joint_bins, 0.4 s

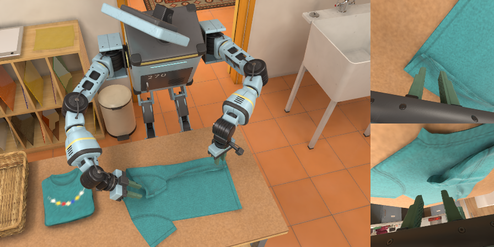R joints 122 37 -117 52 -22 64 89, 663 -250 871, 8 73 -68, -99 12 1, 35. L joints 129 19 -109 73 -76 78 -105, 604 119 875, -1 0 -100, 40 -91 0, 25. Torso joints 371. Base. Camera 1370 -240 2048, -64 17 -75, 26 97 0

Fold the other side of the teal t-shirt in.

134 134 123 145 127 100 150 81 126 122 128 108 132 131 169 65 128 128 128 128
